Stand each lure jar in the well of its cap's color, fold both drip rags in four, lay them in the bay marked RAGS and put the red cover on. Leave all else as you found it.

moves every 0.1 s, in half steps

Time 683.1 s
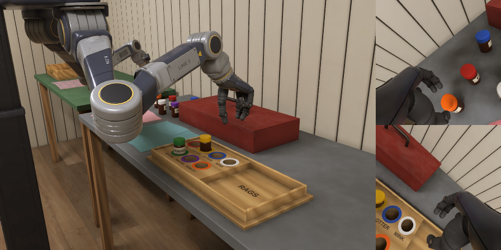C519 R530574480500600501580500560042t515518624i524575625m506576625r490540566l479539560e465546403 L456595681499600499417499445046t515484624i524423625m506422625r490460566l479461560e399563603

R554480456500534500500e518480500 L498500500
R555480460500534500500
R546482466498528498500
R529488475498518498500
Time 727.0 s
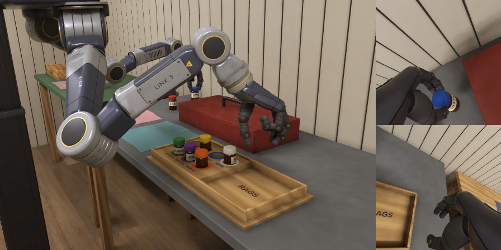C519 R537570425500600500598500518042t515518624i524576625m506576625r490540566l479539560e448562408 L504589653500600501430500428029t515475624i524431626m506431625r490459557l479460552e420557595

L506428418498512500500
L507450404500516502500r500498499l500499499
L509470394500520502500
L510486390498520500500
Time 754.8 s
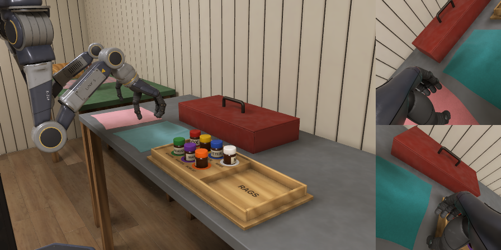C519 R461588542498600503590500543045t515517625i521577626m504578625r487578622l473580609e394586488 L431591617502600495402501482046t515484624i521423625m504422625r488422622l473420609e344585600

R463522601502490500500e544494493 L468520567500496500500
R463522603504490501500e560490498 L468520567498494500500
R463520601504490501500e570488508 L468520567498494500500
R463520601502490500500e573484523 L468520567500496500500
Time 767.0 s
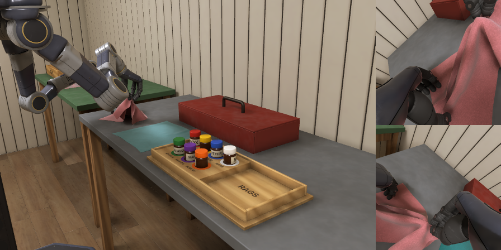C519 R434591621496600507576499565000t516537625i521550626m504550625r487547622l473549609e433566527 L412615653503600492405501470053t515487625i521419625m504420626r487420621l473417609e336587596

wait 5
L498498500
hold
hold
L498498498
hold
L498500498
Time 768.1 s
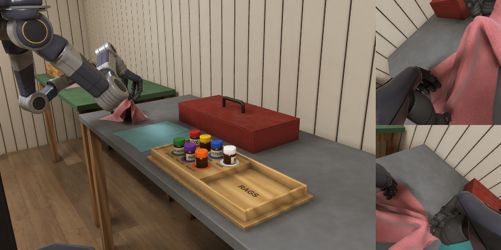C519 R434591621496600507576499565000t516537625i521550626m504550625r487547622l473549609e433566527 L412615653504600493405501470053t515487625i521419625m504420626r487420621l473417609e336587596

L498508498
L498514498
L500512498
L501508496
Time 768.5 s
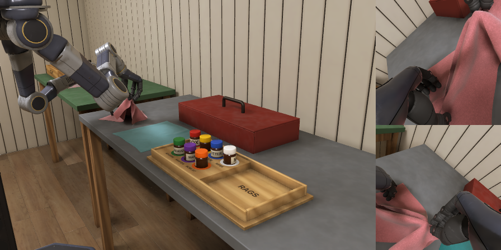C519 R434591621496600507576499565000t516537625i521550626m504550625r487547622l473549609e433566527 L412617653504600493405501470053t515487625i521419625m504420625r487420621l473417609e336587595

L499508496
Lt500503500i500497500m500496500r500496500l500496500
Lt500513500i500488500m500486500r500488500l500492499
L498506498t500521499i500485500m500478499r500485500l500488497
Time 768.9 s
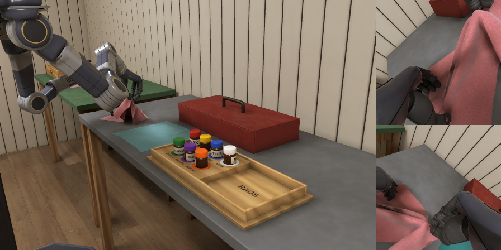C519 R434591621496600507576499565000t516537625i521550626m504550625r487547622l473549609e433566527 L412617653504600493405502470058t515489625i521416625m504416625r487415621l473413609e336587595

Lt500523498i500487500m500478499r500488500
Lt500517497m500483498r500493500
R498498500t501519493 Lt500510498
Lt500504499m500495500
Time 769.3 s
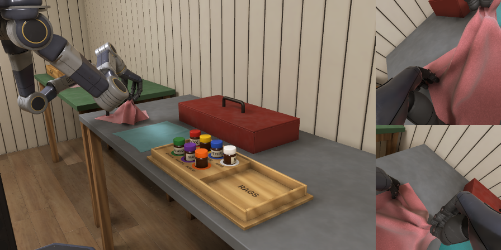C519 R434591621496600507576499565000t516537625i521550626m504550625r487547622l473549609e433566527 L412618653504600493405501470096t515512622i521402625m504395624r487403622l473405606e336587595

Lt500492502i500502500m500503501r500504500l500501501
Lt500482504i500506501m500508502
Lt500476503i500509501m500510501
Lt500477502i500508501m500509501
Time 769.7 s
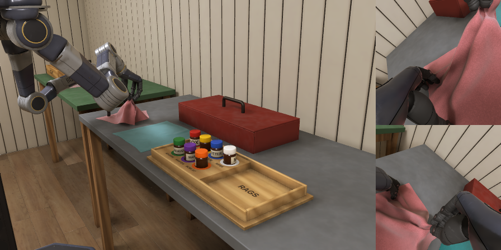C519 R434591621496600507576499565000t516537625i521550626m504550625r487547622l473549609e433566527 L412617653504600493405501470084t515502625i521408626m504400625r487406622l473405607e336587595

Lt500483501
Lt500490500i500502500m500504501r500503500l500502501
Lt500497499r500504500l500503501
L501508496t500500499i500499499m500501500l500503501
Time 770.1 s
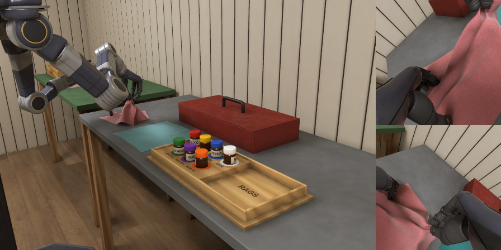C519 R434591621496600507576499565000t516537625i521550626m504550625r487547622l473549609e433566527 L412617653503600493405501470068t515492625i521413626m504405626r487409621l473407608e336587596

Lm500502499r500504500l500503501
Li500500499m500502500r500504500l500504501
Lt500499500i500501500m500503500r500505500l500504501
Ll500504500
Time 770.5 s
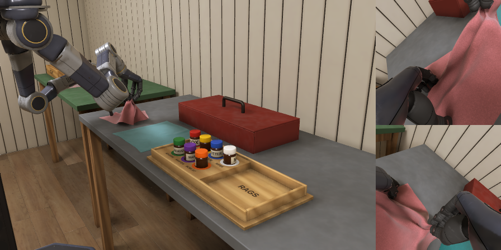C519 R434591621496600507576499565000t516537625i521550626m504550625r487547622l473549609e433566527 L412617653503600493405501470068t515493624i521412625m504407625r487414621l473412609e336587596

Li500501500m500503500
Lt501500500r500501500
Lr500501500
Lr500502500l500501500
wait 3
L500494498
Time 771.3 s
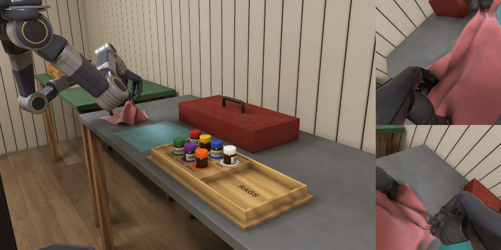C519 R434591621496600507576499565000t516537625i521550626m504550625r487547622l473549609e433566527 L412617653503600493404501470067t515493624i521413625m504409625r487417622l473415609e336587596

L502488498
L504482501m500501500
L505480503t500509500i500492500m500495500r500487500l500491499
L511482504t500511500i500490500m500493500l500489498
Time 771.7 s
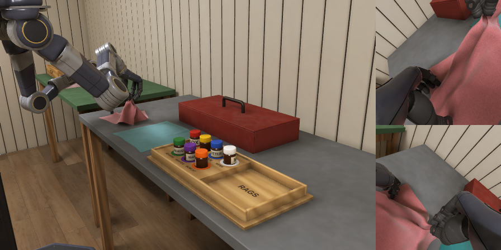C519 R434591621496600507576499565000t516537625i521550626m504550625r487547622l473549609e433566528 L413614653503600493405501470069t515494625i521412626m504409625r487415622l472413609e337587597

L513490505i500491500r500488500
L509496504r500494500l500495498
hold
L498498498
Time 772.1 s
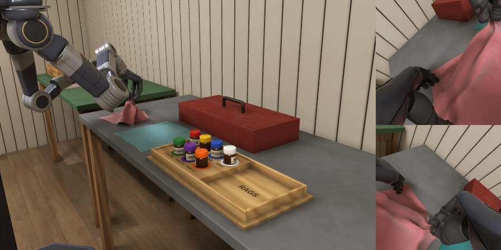C519 R434591621496600507576499565000t516537625i521550626m504550625r487547622l473549609e433566527 L415613654503600493404501470086t515504624i521403626m504403625r487402622l472403606e338586599

Lt500496500i500504500m500505500r500504500l500504502
L498498498t500488500i500511500m500512500r500511500l500510503
Lt500488500i500511500m500512500r500511500l500510503
Lt499489500i500511500m500512500r500511500l500511501
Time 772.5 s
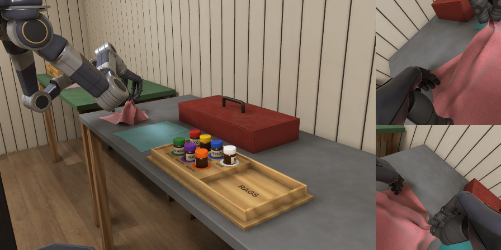C519 R434591621496600507576499565000t516537625i521550626m504550625r487547622l473549609e433566527 L415613654504600493405501470067t516494625i521412626m504413625r487411622l472412609e338586599

Lt499489500i500511500m500512500r500511500l500513500
Lt500489500i500511500m500512500r500512500l500511500
Lt500490500i500506500m500505500r500510500l500505500
Lt500498500i500506500m500504500l500502500
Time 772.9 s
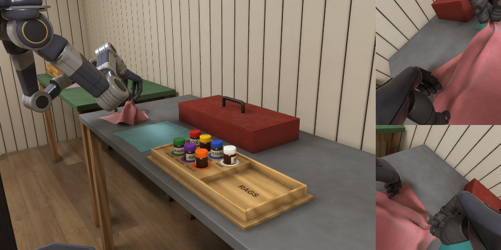C519 R434591621496600507576499565000t516537625i521550626m504550625r487547622l473549609e433566527 L415613654504600493405501470042t515482625i521424626m504426625r487424622l472424609e338586599

Lt500497500
Lt500499500i500502500m500501500
Lt501492499i500504499m500502500
Lt500498500i500500499m499500500
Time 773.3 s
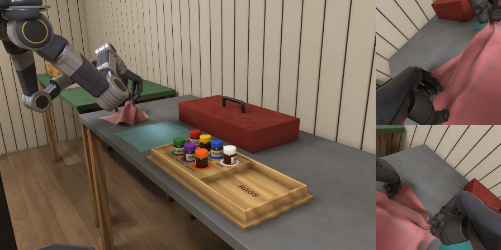C519 R434591621496600507576499565000t516537625i521550626m504550625r487547622l473549609e433566527 L415613654504600493405501470037t515479624i521428625m504427625r487427622l472425609e338586599

L498500498i500499500
L498510498i500498500
L498518498
L500512498
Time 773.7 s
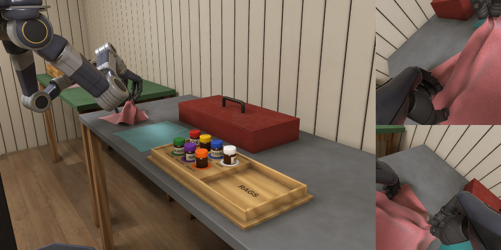C519 R434591621496600507576499565000t516537625i521550626m504550625r487547622l473549609e433566527 L415615654503600493404501470036t515478625i521427625m503427625r487427622l472425609e338586598

hold
hold
L498498498
hold
L498500498
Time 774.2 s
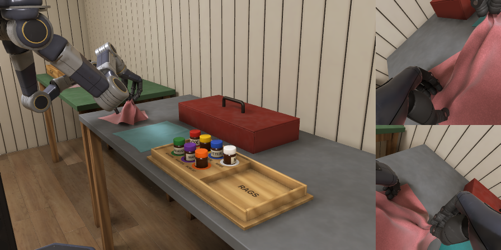C519 R434591621496600507576499565000t516537625i521550626m504550625r487547622l473549609e433566527 L415616654504600493405501470036t515478625i521427625m503427625r487427622l472425609e338586598

L498506498
L498512498
L500510498
L500508498
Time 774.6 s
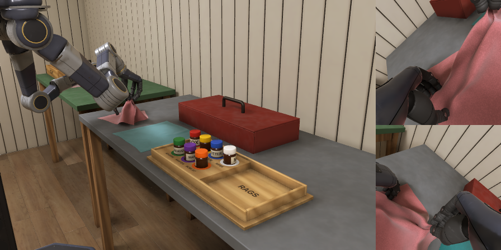C519 R434591621496600507576499565000t516537625i521550626m504550625r487547622l473549609e433566527 L415617654504600493405501470036t515479625i521427625m503428625r487427622l472425609e338586598

L500510498m501500501
Lt500495500i500503501m501504501r500505500l500505500
L498508498r500506500
Lt500494500i500504500m500505500r500506500l500505500
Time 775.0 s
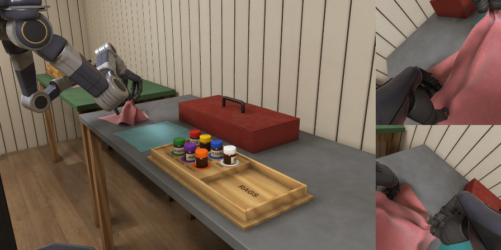C519 R434591621496600507576499565000t516537625i521550626m504550625r487547622l473549609e433566527 L416617654504600493405501470031t515477625i521430626m504431625r487432622l472429609e338586598

Lt500494500i500506500m500505500r500506500l501505500
Li500506500m500505500r500506500l501505500
Lt500494500i500505500m500505500r500506500l500505500
Lt500494500i500506500m500505500r500506500l500505500
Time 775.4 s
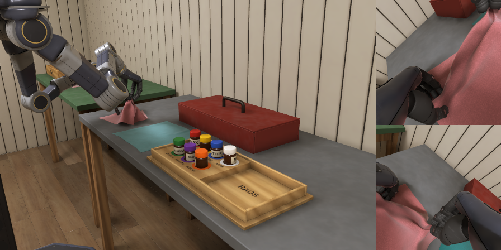C519 R434591621496600507576499565000t516537625i521550626m504550625r487547622l473549609e433566527 L415617654503600493405501470022t515473625i521436626m504437625r487439622l472435609e338586598

Lt500493500i500506500m500505500r500506500l500505500
Lt500493499i500506500m500505500r500506500l500505500
L498508498t500498499i500507499m500505500r500506499l500505500
Li500507499m500505500r500506499l500505500
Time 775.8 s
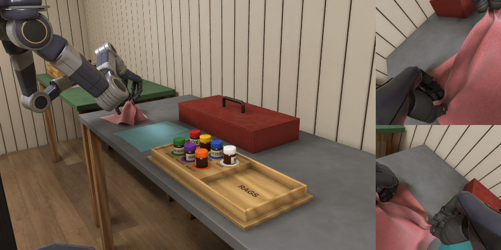C519 R434591621496600507576499565000t516537625i521550626m504550625r487547622l473549609e433566527 L415617654503600493405501470011t515469624i521444625m504443625r487446622l472441609e338586598

Li500506500m500505500r500506500l500505500
Li500505500m500504500r500505500l500505500
Li500505499m500504500r500504500l500505500
Li500506498m500504500l500505500
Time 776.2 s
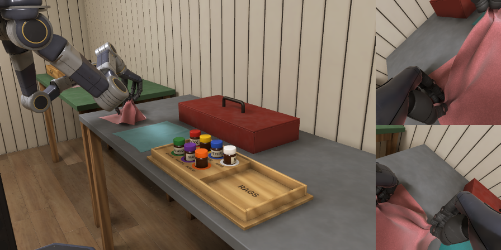C519 R434591621496600507576499565000t516537625i521550626m504550625r487547622l473549609e433566527 L415617654504600493405501470005t515470624i521450625m504449625r487452622l472447609e338586598

Li500504499m500504501l501504500
L498508498m500503501
Lt500495499i500499500m500499500
Lt500488497i499503498m500500499l500501500
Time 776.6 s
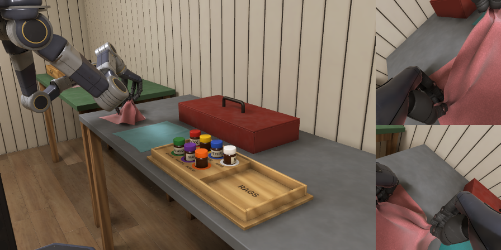C519 R434591621496600507576499565000t516537625i521550626m504550625r487547622l473549609e433566527 L415617654504600493405501470002t515469624i521452624m505452624r487453621l473451609e338586598

Lt501481495i499506498m500501499
Lt502482495i499508497m500503499
hold
Lt502483495
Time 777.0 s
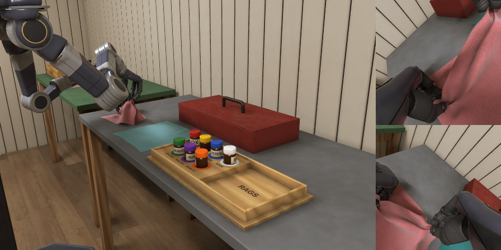C519 R434591621496600507576499565000t516537625i521550626m504550625r487547622l473549609e433566527 L415617654504600493405501470000t515466624i520451625m504452624r487453621l472451609e338586598

Li499509496
hold
L498506498t502482494i499510496m500504498
R500498498 L496492499
R500496498 L495476505
R498492498 L494456511
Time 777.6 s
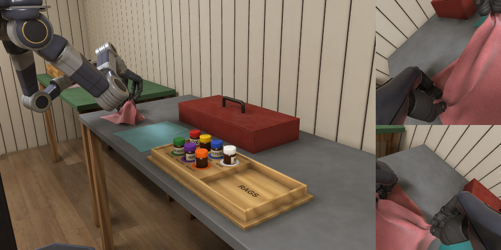C519 R434591621496600507576499565000t516537625i521550626m504550625r487547622l473549609e433566527 L415614655503600493405501470000t515465624i520451625m504452624r487453621l472451609e338586599

R496488497 L490444510
R497486495 L487436516m501505498
R499484496 L485428522
R500486498 L485422523
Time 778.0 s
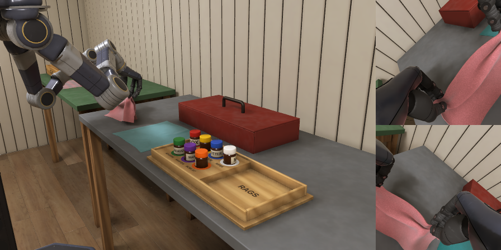C519 R434588621496600507576499564000t516537625i521550626m504550625r487547622l473549609e433565528 L412599660504600493405501470000t515466624i520451625m504452625r487453621l472451609e341585604

R498488498 L485424525
R498492498 L488438520
R498494498 L491454513
L494474507
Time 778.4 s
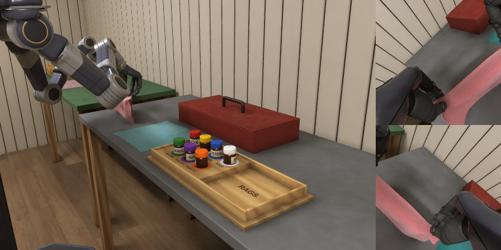C519 R434586621496600507576499565000t516537625i521550626m504549625r487547622l473549609e434564529 L410587664504600493404501470000t515465624i520451625m505452625r487453621l472451609e345582612

hold
hold
hold
hold
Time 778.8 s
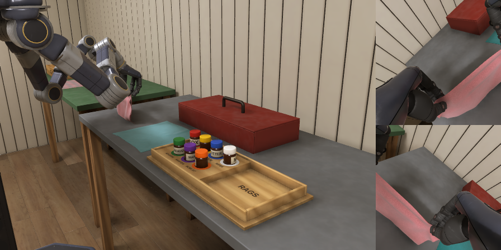C519 R434586621496600507576499565000t516537625i521550626m504549625r487547622l473549609e434564529 L410587664504600492404501470000t515465624i520450625m505452625r487453621l472451609e345581613

hold
hold
hold
hold
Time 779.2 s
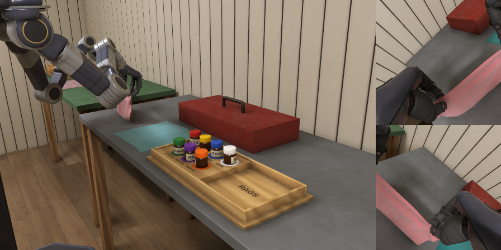C519 R434586621496600507576499565000t516537625i521550626m504549625r487547622l473549609e434564529 L410587664504600492404501470000t515465624i520450625m505452625r487453621l472451609e345581613

hold
hold
hold
hold
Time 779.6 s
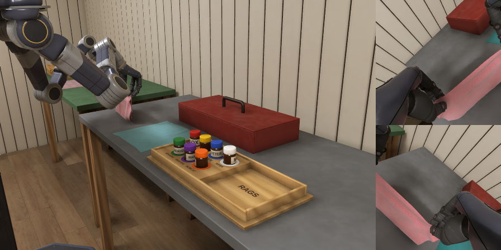C519 R434586621496600507576499565000t516537625i521550626m504549625r487547622l473549609e434564529 L410587664504600492404501470000t515465624i520450625m505452625r487453621l472451609e345581613

hold
hold
hold
hold
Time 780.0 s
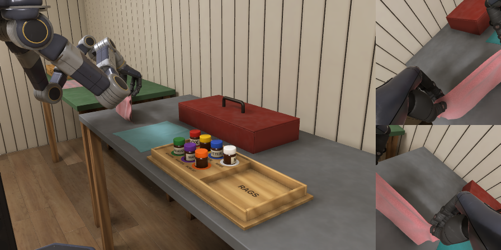C519 R434586621496600507576499565000t516537625i521550626m504549625r487547622l473549609e434564529 L410587664504600492404501470000t515465624i520450625m505452625r487453621l472451609e345581613

hold
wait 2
R510512500 L505512503
R520524504 L514524509
R534540511 L527540516
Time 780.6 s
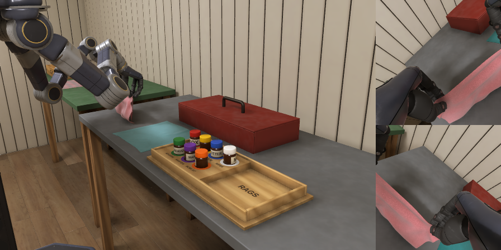C519 R435589622496600507576499565000t516537625i521550626m504549625r487547622l473549609e434565528 L411589665504600492404501470000t515465624i520450625m505452625r487453621l472451609e346581613

R547552518 L540550524
R555556521 L548554526
R556554524 L552554527
R558552526e505486513 L553552529
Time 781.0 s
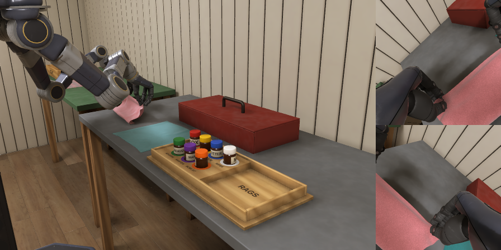C519 R446601628496600506576499565000t516537625i521550626m504549625r487547622l473549609e433564529 L422601670503600492404501471000t516465624i520450625m505452625r487453621l472451609e349580615

R558550526e506482520 L553550529
R558550526e503482525 L551550529502498498500
R556548524 L549546528
R545536517 L538534522
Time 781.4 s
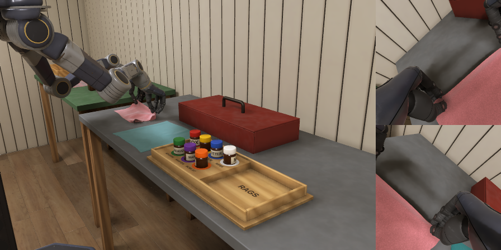C519 R458612635495600506576499565000t516537625i521550626m504549625r487547622l473549609e434560535 L433612677503600492405501470000t516465624i520450625m505452625r487453621l472451609e354576620

R529524510 L526522513m500504498
R516510501t501512496i499497499m500501499r500505500l499505501 L511510506t501489496i501505498m500499499r500495501l499495501
Rt500500499i500508500m500511500r500512500l498513501 Lt500500499i501491501m499489500r499486501l499488501
Rt499491500i500514501m500516501r500519500l498518501 L498500500t499508500i501484500m500482501r499483500l500482500
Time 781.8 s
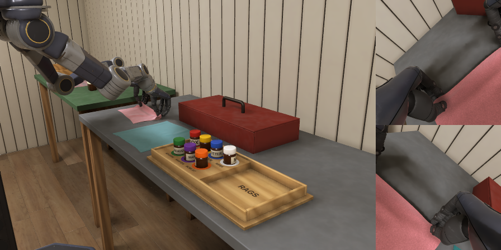C519 R462615637496600507576499565000t516538624i521552626m504552625r487551622l472554609e433559537 L437615679504600492405501470000t516464623i521448626m504449624r487448622l472447610e357574622

R501500496t499487501i500515500m500512500r500517501l500513500 Lt499511501i500484500m500483501r501489500l500487500
Rt499489501i500512500m500510500r500510500l501507500 Lr501492499l501490499
Rm500504500l502505499 Lt500504501m500496500r501495500l501495499
hold
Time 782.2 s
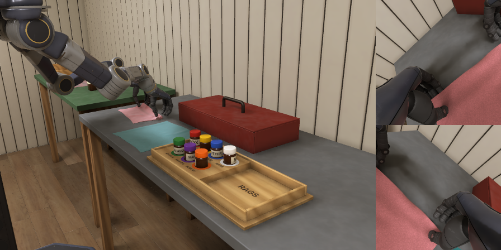C519 R463615636496600507576499565026t515526625i521567626m504567625r487567622l472568610e433559537 L437615679504600493405501470027t515474624i521433626m504433625r487434622l472432609e357574622

Lr500498500
hold
hold
hold
R499482494t500493500i500507500m500507500r500508500l500507500 L499480494t500507500i500493500m500493500r500493500l500493500
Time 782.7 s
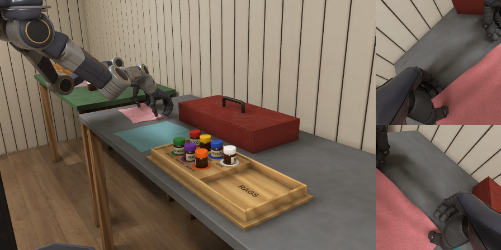C519 R462615636496600506576499565027t515526625i521568626m504567625r487568622l473570609e433559537 L437615679504600493405501470027t515474625i521432626m504432625r487432622l473430609e357574622

R501462486t500490500i500509500m500510500r500510500l500509500 L500462488t500510500i500490500m500490500r500490500l500490500
R506448460 L506448460
R512448431500498500500l500504500 L511446427500498500500
R517468406500496500500e519530416 L514466403
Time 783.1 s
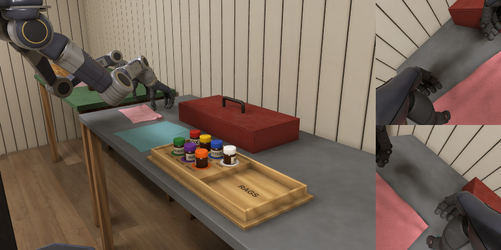C519 R465604626496600507576498565045t515516625i521577626m504577625r487577622l473579609e437562529 L439604668504600493405502469046t515484625i521423626m504423625r487422622l473421609e356576619

R520490392500496500500 L516490391500498502500
R519502387500496502500 L516502389500496502500
R519504387 L516502389
R518504389498496500500 L516502389500498500500
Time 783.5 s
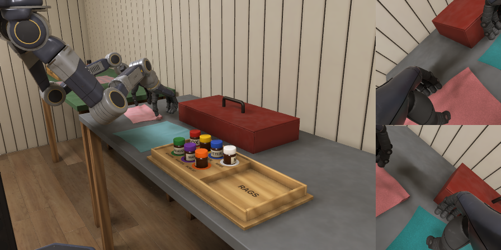C519 R469604602496600507574498567046t515516625i521577626m504577625r487577622l473580609e435571507 L443605644504600493406501467047t515484625i521422626m504423625r487422622l473421609e352582608

R518504389498496500500e466530418 L516502389500496500500
R518504389500496500500e461526423 L516502389
R520504390500496502500 L516502389500498500500
R520504390498496502500 L516502391
